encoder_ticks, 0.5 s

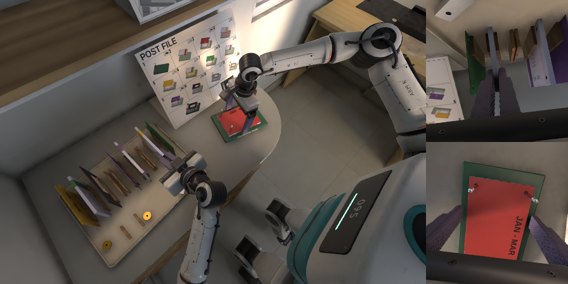R joints 111 23 -123 78 -64 72 -25, 541 -153 857, 0 0 -100, 94 -33 0, 117. L joints 39 31 -44 117 5 -80 51, 612 164 905, 87 0 -49, 0 100 0, 8. Torso joints 281. Camera 329 249 1507, 28 -36 -89, -72 -69 5
3316,2306,645,2937,1317,2862,1758,117,2496,2400,1549,3379,2110,1134,2623,8,281

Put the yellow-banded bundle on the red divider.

3358,2308,671,2926,1341,2920,1750,117,2549,2390,1580,3425,2161,1042,2596,0,281
